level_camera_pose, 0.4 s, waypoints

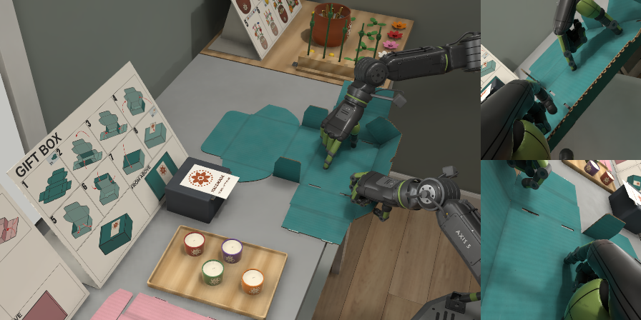R 266 933 1114, 1 100 2, -70 2 -71, 71, tips 15 -12 123, 15 103 124, 6 43 74, -10 40 66, -22 39 60. L 298 930 932, -22 95 21, 66 31 -68, 30, tips 16 -16 107, 16 -79 108, 6 -44 74, -10 -40 66, -21 -39 60. Base. Camera 948, 1 65 76, 100 -1 0
R567733529501600502430502429071t500500500i500500500m500500500r500500500l500500500 L575732483478595521566531432030t500500500i500500500m500500500r500500500l500500500 B500500500

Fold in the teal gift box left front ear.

R568737529506600506430508429056i500489503 L574733483478595521566531431030t501500500
